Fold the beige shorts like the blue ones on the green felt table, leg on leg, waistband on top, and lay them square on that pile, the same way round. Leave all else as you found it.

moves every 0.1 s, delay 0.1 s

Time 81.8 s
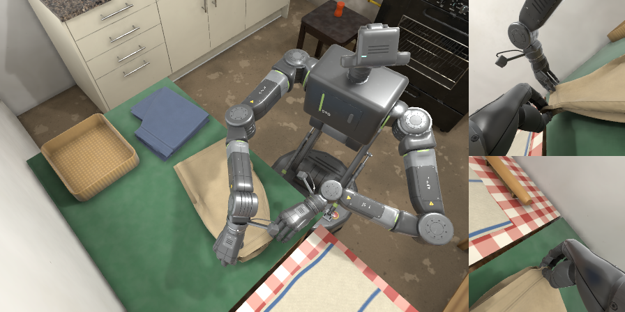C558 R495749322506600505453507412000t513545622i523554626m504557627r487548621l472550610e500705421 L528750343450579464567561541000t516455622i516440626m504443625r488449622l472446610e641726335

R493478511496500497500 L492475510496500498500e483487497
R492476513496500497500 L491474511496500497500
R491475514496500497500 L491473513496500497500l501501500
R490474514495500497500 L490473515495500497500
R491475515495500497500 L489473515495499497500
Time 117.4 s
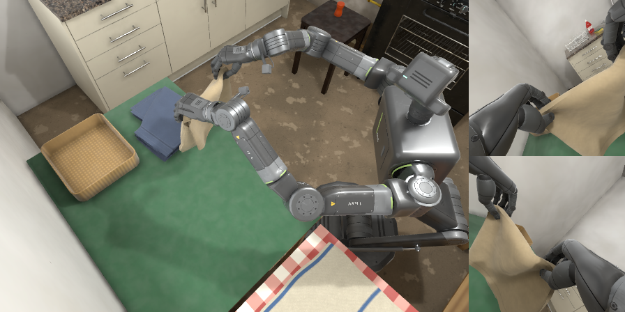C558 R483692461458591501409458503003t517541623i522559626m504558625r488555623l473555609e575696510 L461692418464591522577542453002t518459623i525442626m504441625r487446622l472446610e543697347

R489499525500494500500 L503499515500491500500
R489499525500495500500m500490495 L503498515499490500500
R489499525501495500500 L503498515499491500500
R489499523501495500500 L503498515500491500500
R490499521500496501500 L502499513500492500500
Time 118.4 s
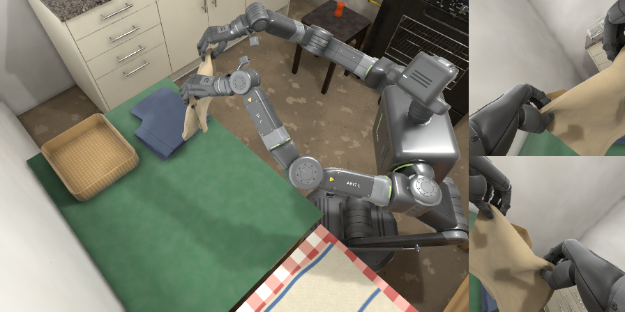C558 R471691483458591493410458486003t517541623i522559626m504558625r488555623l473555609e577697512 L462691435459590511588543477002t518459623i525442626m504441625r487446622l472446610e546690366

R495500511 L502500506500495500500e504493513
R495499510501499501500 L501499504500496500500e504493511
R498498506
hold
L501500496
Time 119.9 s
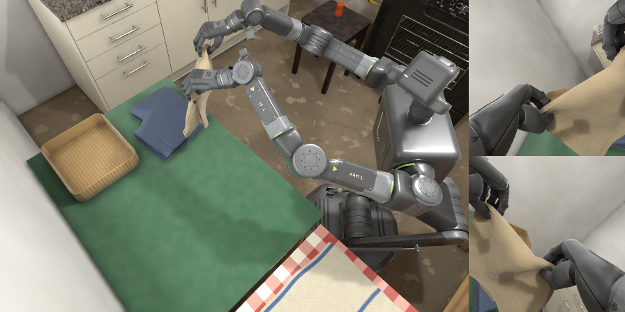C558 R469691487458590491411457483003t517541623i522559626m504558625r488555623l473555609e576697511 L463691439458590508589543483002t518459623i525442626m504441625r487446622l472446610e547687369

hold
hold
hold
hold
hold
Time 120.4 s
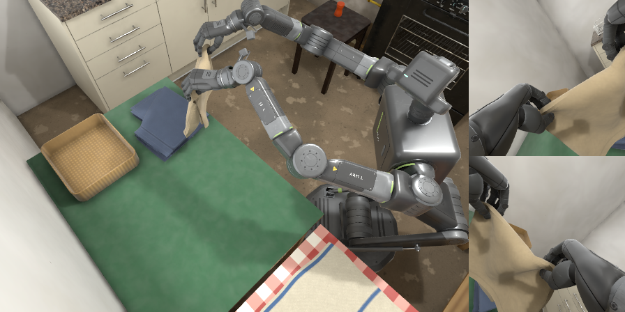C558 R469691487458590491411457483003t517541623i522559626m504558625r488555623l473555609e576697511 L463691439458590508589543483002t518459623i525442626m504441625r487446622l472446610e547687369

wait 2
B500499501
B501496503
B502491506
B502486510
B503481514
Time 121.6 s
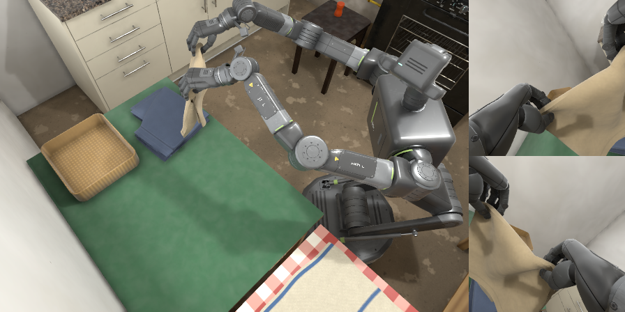C558 R460691488459590487413457474003t518541623i522559626m504558625r488555623l473555609e565697524 L459691440457590504590543491002t518459623i525442626m504441625r487446622l472446610e549687380

B509456532
B510453534
B511449537
B511446540
B511443541
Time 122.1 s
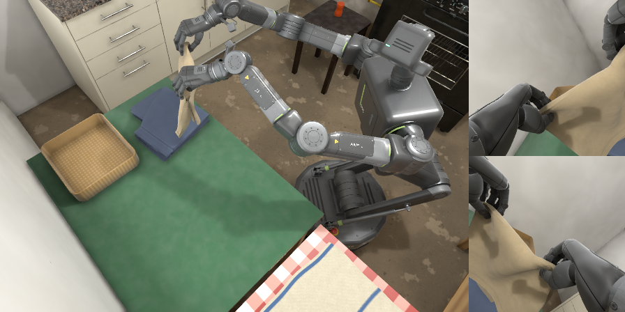C558 R449691489461590482417457464003t518541623i522559626m504558625r488555623l473555609e546697538 L454691441457590499590543502002t518459623i525442626m504441625r487446622l472446610e551687394

B512441543
B513439544
B513437546
B514436547
B514435547
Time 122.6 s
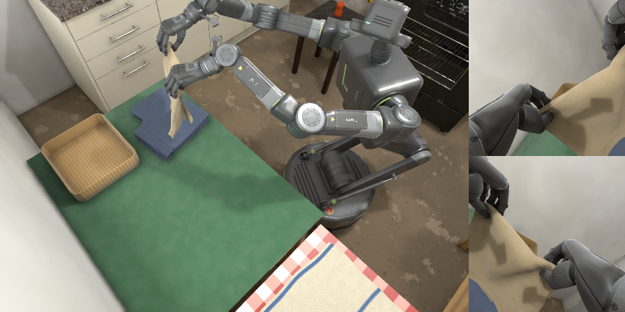C558 R434691489464590476425457450003t518541623i522559626m504558625r488554623l473555609e521697553 L446691442458590492589543518002t518459623i525442626m504441625r487446622l472446610e550687411

B514433548
B514433549
B515433549
B515433549
B514435548
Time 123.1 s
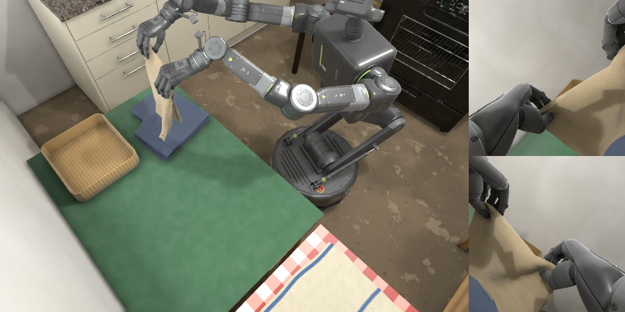C558 R417691485469590470435457437003t518541623i522559626m504558625r488554623l473555609e491697564 L438691442460590484584543533002t518459623i525442626m504441625r487446622l472446610e546687430

B513436547
B513437546
B513439545
B513440544
B512443541
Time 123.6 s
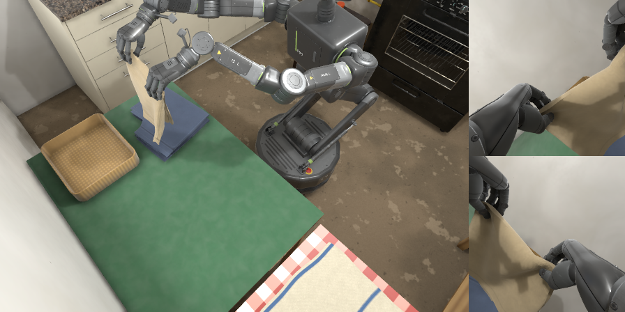C558 R402691478475590465447457427003t518541623i522559626m504558625r488554623l473555609e461696569 L431691439464590477577543548002t518459623i525442626m504441625r487446622l472446610e539687447

B511445539
B510448538
B510451536
B509455533
B508459530
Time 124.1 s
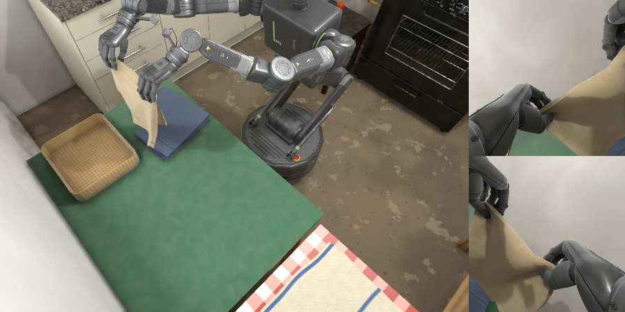C558 R391691471481590462458457420003t518541623i522559626m504558625r488554623l473555609e437696570 L425691436467590472569543558002t517459623i525442626m504441625r487446622l472446610e531687459

B507464527
B506467524
B505471520
B505476517
B504481514
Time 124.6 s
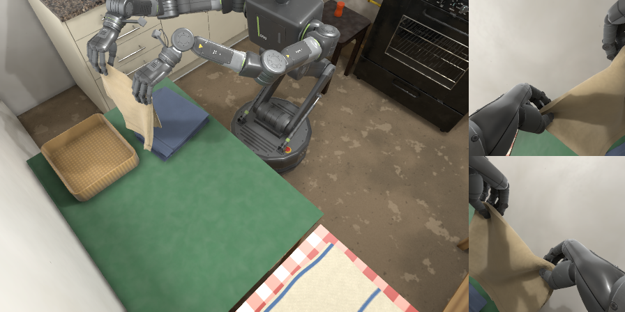C558 R384691465484590460466457416003t518541623i522559626m504558625r488554623l473555609e422696568 L421691434470590469563543564002t517459623i525442626m504441625r487446622l472446610e525687466

B502486511
B501490507
B501495504
hold
hold
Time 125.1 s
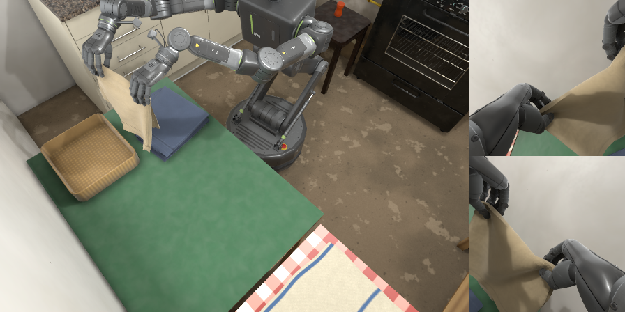C558 R382691463485590460468457415003t518541623i522559626m504558625r488554623l473555609e418696567 L420691433471590468561543566002t517459623i525442626m504441625r487446622l472446610e524687468

hold
hold
hold
R502498501500500500500 L502499501500500500500
R502498500
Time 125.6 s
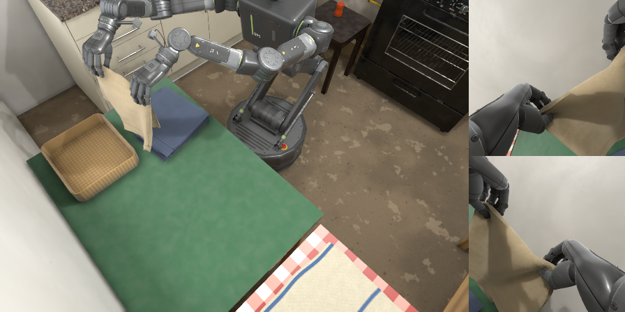C558 R383691463485590460468457415003t518541623i522559626m504558625r488554623l473555609e418697568 L420691433471590469561543566002t517459623i525442626m504441625r487446622l472446610e524687468

hold
hold
hold
R501499501
hold
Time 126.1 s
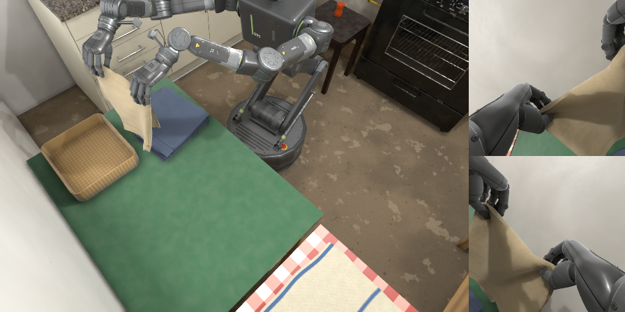C558 R383691463486590460468457415002t519541623i522559626m504558625r488554623l473555609e418696567 L420691433471590469561543566002t517459623i525442626m504441625r487446622l472446610e524688468

hold
hold
hold
hold
hold
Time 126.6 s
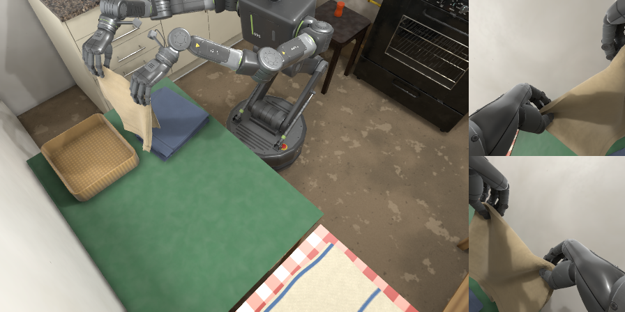C558 R383691463486590460468457415002t519541623i522559626m504558625r488554623l473555609e418697567 L420691433471590469561543566002t517459623i525442626m504441625r487446622l472446610e524688468

hold
hold
hold
hold
hold
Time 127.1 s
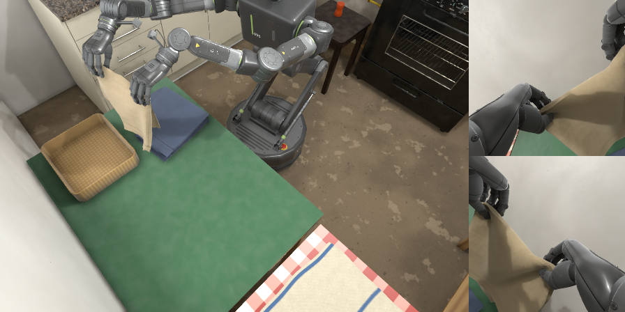C558 R383691463486590460468457415002t519541623i522559626m504558625r488554623l473555609e418697567 L420691433471590469561543566002t517459623i525442626m504441625r487446622l472446610e524688468

hold
R501501499 L502500498
R501503498499500501500 L502503497499500501500e502500498
R501506496499499501500 L501506496e502500498
R501507496499499501500 L501507495499500501500e502501498
R501509495498499501500 L501508496499500501500
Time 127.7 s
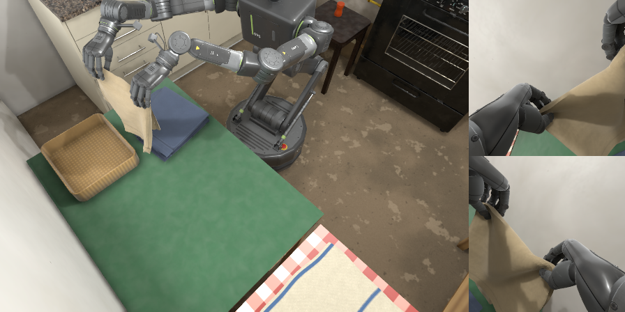C558 R382694461485590458470456416002t519541623i522559626m504558625r488554623l473555609e418698567 L420694431470590468561544566002t517459623i525442626m504441625r487446622l472446610e525688467

R501510495498499501500 L501510496498500502500
R501511496498499501500 L501511496
R501512496498499501500 L501512497498500502500
R501513498497499501500 L501512499498500502500
R502513500497500501500 L502514500498500502500
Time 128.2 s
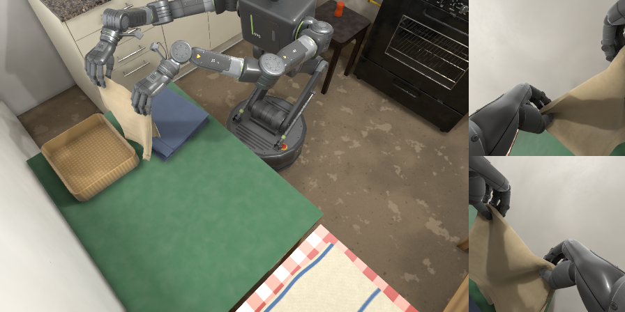C558 R382701459485588454472452417002t519541623i522559626m503558625r488554623l473555609e418704568 L419701429467588465560548564002t517459623i525442626m504441625r487446622l472446610e526693464

R502514502497500502500 L502514501498500502500
R503514503497500502500 L504515502498500502500
R505514505497500501500 L505514505498500502500
R506513507497500501500 L506515507497500502500
R507513508497500501500 L508513508497500503500
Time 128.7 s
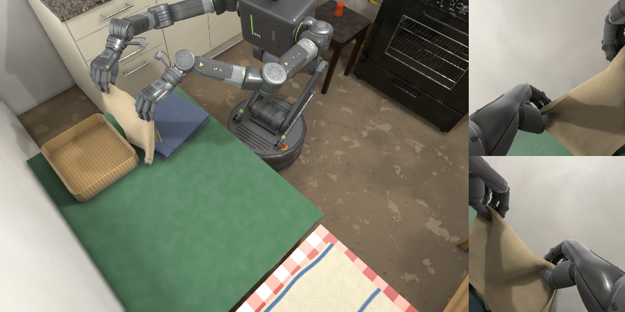C558 R383709460483585450473447420002t519541623i522559626m503558625r488554623l473555609e416712574 L420709431464585461558553562002t517458622i525442626m504441625r487446622l472446610e530700461

R509512509497500501500 L509511509
R510510510 L510509509499499502500e508507494
R510507511498500501500 L510508511498500502500e507505495
R510506512 L511507511
R511504512498500500500 L511504512499500501500
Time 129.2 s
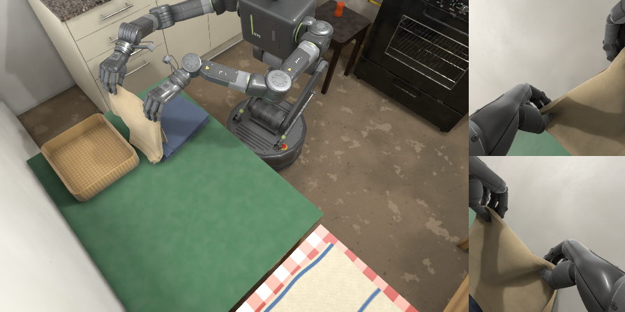C558 R387715466481582446473443422002t519541623i522560626m503558625r488554623l473555609e416717583 L424715436461582458556557560002t517458622i525442626m504441625r487446622l472446610e535704457

R510504511 L510504511
R509503509499499501500 L509503509499500501500
R508502508 L508502508
R507501507 L507501507
hold
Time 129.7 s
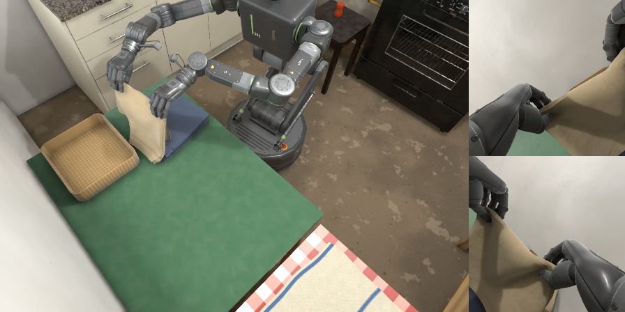C558 R391717470481581445474442423002t519541623i522560626m503558625r488554622l473555609e415720589 L428717441460581457555558560002t517458622i525442626m504441625r487446622l472446610e537707456

hold
R502498500
hold
L502498501
hold
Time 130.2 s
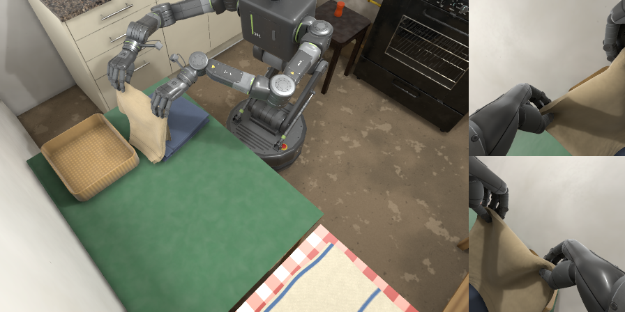C558 R391717471481581445474442423002t519541623i522560626m503558625r488554622l473555609e415720589 L429717441461581457555558560002t517458622i525442626m504441625r487446622l472446610e537707456

hold
R502498500
hold
R502498500499500500500
hold
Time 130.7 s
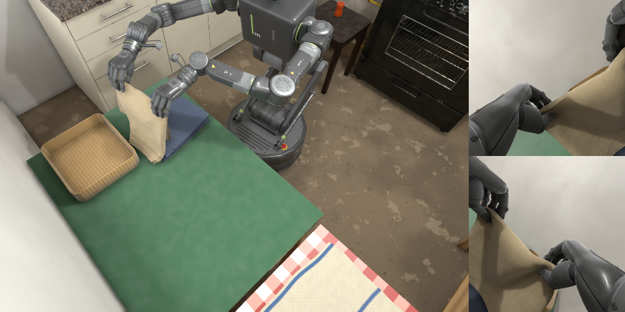C558 R391717471481581444474441423002t519541623i522560626m503558625r488554622l473555609e415720589 L429717441461581457555558560002t517458622i525442626m504441625r487446622l472446610e537707456

hold
hold
R502498500
hold
hold
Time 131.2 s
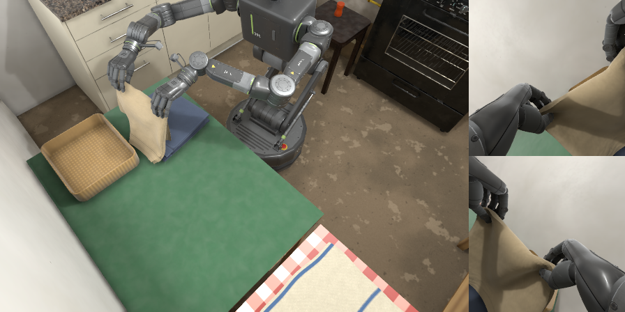C558 R392717471481581444474441423002t519541623i522560626m503558625r488554622l473555609e415720589 L429717441461581457555558560002t517458622i525442626m504441625r487446622l472446610e537707456

hold
R503498502 L503499502499500501500
R505498505 L505499504
R506499506e499498507 L507500505
R507499507500499501500 L508499506
R508500508499498501500 L508500507
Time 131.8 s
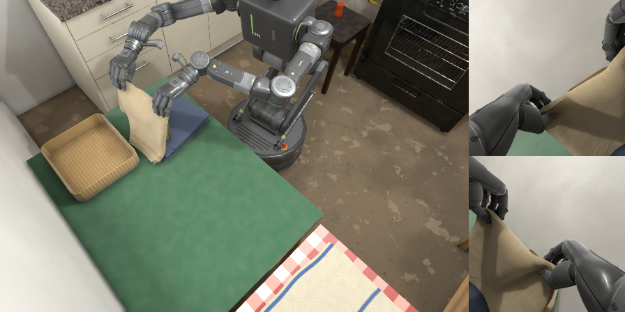C558 R393717473481581444475441423002t519541623i522560626m503558625r488554622l473555609e415720592 L431717443460581457555559559002t517458622i525442626m504441625r487446622l472446610e539708455

R509500508 L509501507499499501500
R509502509t501531484 L510503508
R510504510500499500500 L510505510499500501500e505502497
R510506512499498500500 L511507512
R511509513499498500500i498478491m501490496r500498499l500499500 L512509513
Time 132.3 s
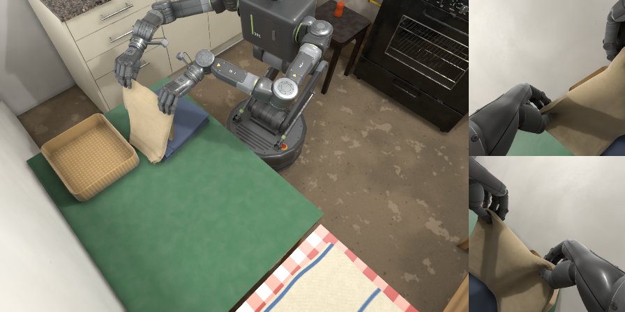C558 R397719477482580443477440423002t519542623i522560626m503558625r488554622l473555609e415722598 L434719447459579455554561559002t517458622i525442626m504441625r487446622l472446610e541710453

R512512514499498501500t501531483 L513513514
R514515515499498501500m501489495 L513515515499500501500
R514518517499498500500t500532483 L514519516
R515521518499498500500 L515520517499500501500
R515522518499498501500r500497499 L515522518499500501500e505513500
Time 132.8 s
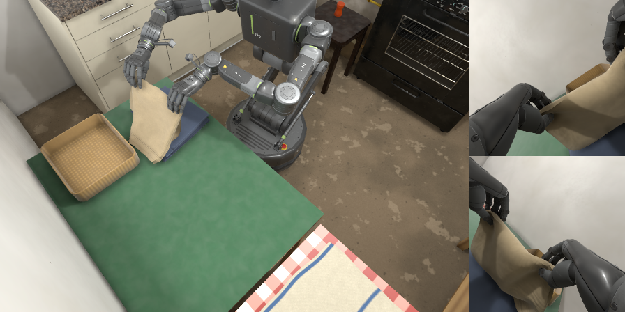C558 R404729486484579440480438424002t521541623i527559626m504558626r487554622l473554609e417725610 L442729456458578454553562558002t517458622i525442626m504441625r487446622l472446610e544717453

R516523518499498501500 L516523518498500501500e504513501
R516522518498498500500l500499500 L516522518498500501500e504514502
R516522518498498500500 L515522518499500501500e503515503
R515520518499498500500 L515520518499500501500e502515503
R514518517499498500500 L514519517e501514503
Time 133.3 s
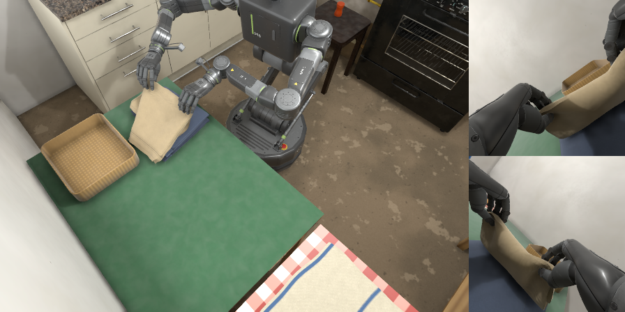C558 R411740495485577438483436425002t521541623i527559626m504558626r487553622l473553609e422728622 L449741465457577453552564556002t517458622i525442626m504441625r487446622l472446610e546724454

R513516515499498500500 L513517515499500501500e501512503
R512514513499498501500 L512514514
R511512512499498501500m501488495 L511512512
R510511511499498500500 L510511511
R509509509 L508509510499499501500
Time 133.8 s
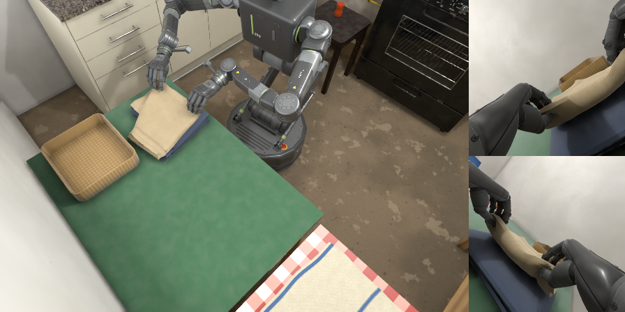C558 R417749502487575436486434426002t521541623i527559626m504558626r487553622l473553609e426730630 L454749472456575452551566555002t517458622i525442626m504441625r487446622l472446610e547730455

R508507508500499500500 L507507509
R507506507 L507506507
R506505506499499500500 L506505505
R505504505499499500500 L505504505
R505503505 L505504505499500501500
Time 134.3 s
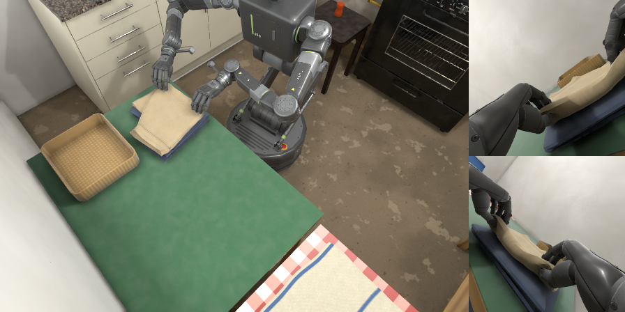C558 R420753506488575435487433427002t521541623i527559626m505558626r487553622l473553609e428732634 L458753476455575451550566555002t517458622i525442626m504441625r487446622l472446610e547734457

R504502504 L504503504
R503502503 L504502503
R503501502500499500500 Le499498500
hold
hold
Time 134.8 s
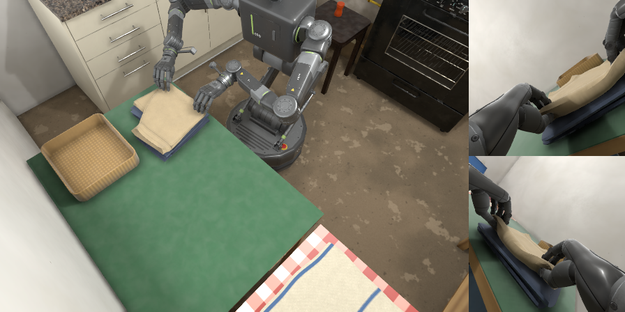C558 R421755507489575434488433426002t521541623i527559626m505558626r487553622l473553609e429732635 L459755478455574450550567555002t517458622i525442626m504441625r487446623l472446610e547734457

hold
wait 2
L502499499
L503499498
hold
hold
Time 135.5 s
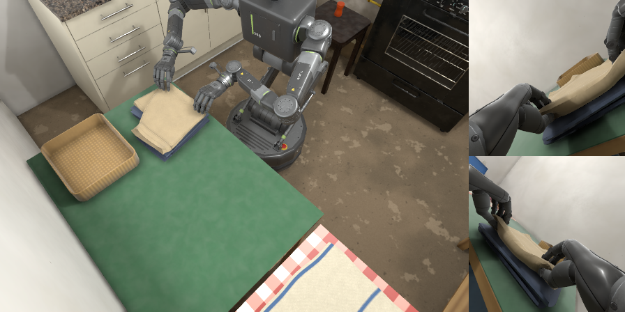C558 R421755507489575434488433426002t521541623i527559626m505558626r487553622l473553609e429732635 L459755477455574450550567555002t517458622i525442626m504441625r487446623l472446610e548734457

hold
R500500499 L501501500
R499502498 L501502500
R499504497 L500503500
R499503497 L500503499
Rt497524489i493482493m500492496r500500499l500502500 L501500499t501478490i495516494m501508497r500500499l500498500
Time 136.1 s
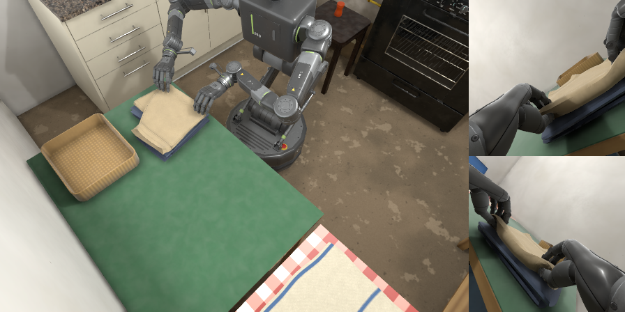C558 R421756507489575434488433426002t521541623i527559626m505558626r487553622l473553609e429733634 L459756477455574450550567555002t517458622i525442626m504441625r487446622l472446610e548735457

R501498499t495508497i494490497m499497498r500504500l500505500 L501497499t499495498i496506497m500503499r500496499l500494500
R501497499t494493501i495500499m499503499r500508500l500507500 L500496499t498507501i497499499m500499500r500493499
R500496499t495494501i498498499m500501499r501505500l500506500 Lt499508502r500495500l500494500
Rt496489501i498504499m500505500r500507500l500507500 L501497500t499511502i499496500m500496500r500494500l500493500
R501497500t497494500i499501499m500502500r500502500l500504500 L501497500t499508501m500497500r500497500l500495500
